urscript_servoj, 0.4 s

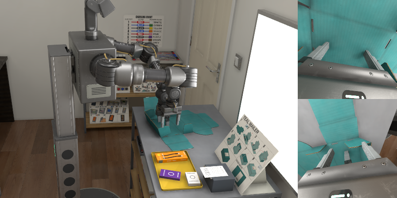R joints 85 10 -112 94 -67 -5 82, 475 -85 888, -1 0 -100, -100 -4 1, 87. L joints 80 -1 -122 81 -57 -10 -4, 487 34 815, 8 1 -100, 4 -100 0, 109. Torso joints 820. Base. Camera -245 -1581 1821, 33 84 -43, 94 -34 5
servoj([1.4911, 0.1727, -1.9581, 1.6421, -1.1768, -0.0924, 1.4229]) # right
rq_move(54) # right
servoj([1.4021, -0.0222, -2.1270, 1.4190, -0.9997, -0.1660, -0.0676]) # left
rq_move(2) # left
set_torso([0.820])
set_base([0.000, 0.000, 0.0000])

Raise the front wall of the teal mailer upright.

servoj([1.4779, 0.1434, -1.9726, 1.4755, -1.1492, -0.0504, 1.3013]) # right
rq_move(55) # right
servoj([1.3628, -0.0738, -2.2019, 1.5725, -1.0362, -0.5882, 0.1460]) # left
rq_move(0) # left
set_torso([0.818])
set_base([0.000, 0.000, 0.0007])
